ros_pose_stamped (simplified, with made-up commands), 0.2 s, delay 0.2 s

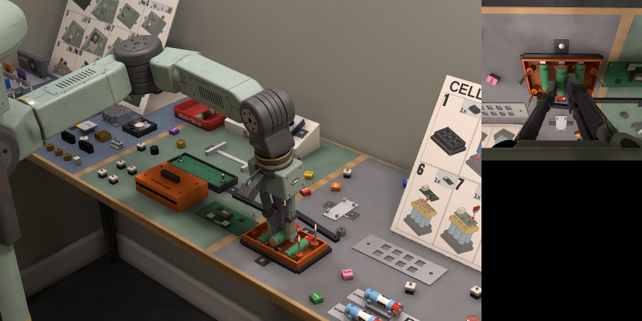R 447 -473 44, 13 -5 -99, 33 94 0, 17. Base. Camera -648 -953 856, 78 40 -49, 43 -90 -5
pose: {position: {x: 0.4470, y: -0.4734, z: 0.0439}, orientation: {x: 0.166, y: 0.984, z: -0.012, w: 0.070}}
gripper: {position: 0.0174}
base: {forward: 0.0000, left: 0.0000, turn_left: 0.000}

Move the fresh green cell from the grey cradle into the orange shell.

pose: {position: {x: 0.4464, y: -0.4731, z: 0.0287}, orientation: {x: 0.167, y: 0.984, z: -0.012, w: 0.069}}
gripper: {position: 0.0076}
